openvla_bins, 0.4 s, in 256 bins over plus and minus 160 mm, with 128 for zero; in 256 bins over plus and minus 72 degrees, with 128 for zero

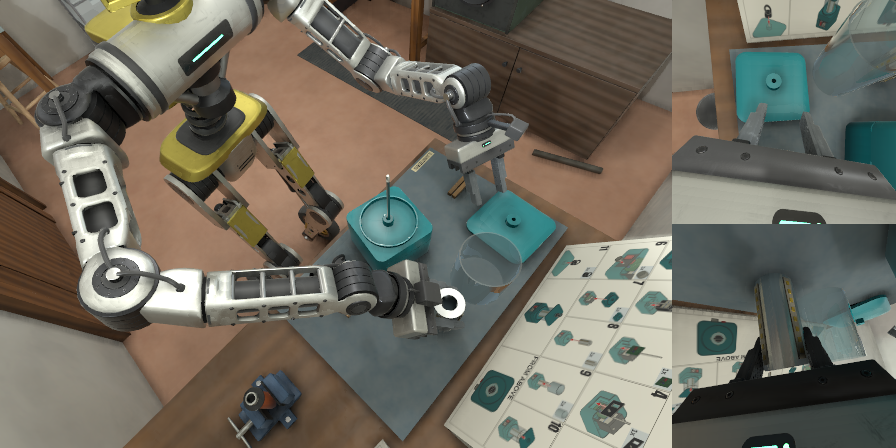R 197 142 604, 83 25 50, -3 -88 48, 48. L 299 -63 698, 37 82 44, -89 45 -10, 47. Base. Camera 707, -14 -47 -87

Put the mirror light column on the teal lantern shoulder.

128 126 126 128 128 128 88 128 128 128 128 128 128 108 128 128 128
